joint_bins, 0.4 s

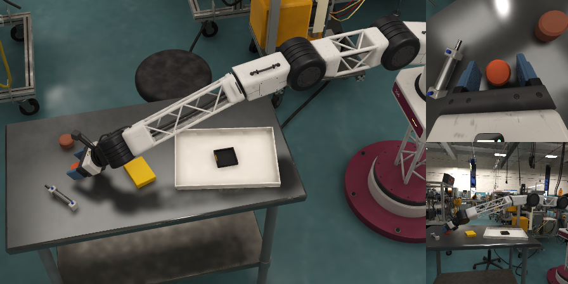R joints -9 72 7 30 -49 33 -116, 1412 149 35, 74 -29 -60, -37 -93 0, 68. Camera 1247 1408 1606, -14 -62 -77, -98 21 1

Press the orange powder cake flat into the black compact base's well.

128 128 129 128 125 127 131 117
